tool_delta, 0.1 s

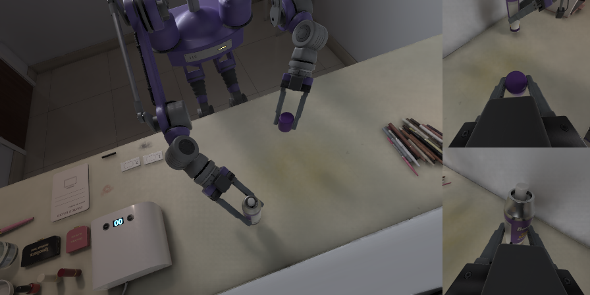R 2 607 148, 70 50 -51, -59 0 -80, 47. L 116 583 403, -28 71 -64, -92 0 40, 44. Camera 1451, -11 86 49, 99 13 0

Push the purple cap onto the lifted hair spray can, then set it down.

R508486493500500500490 L549500479500501500490
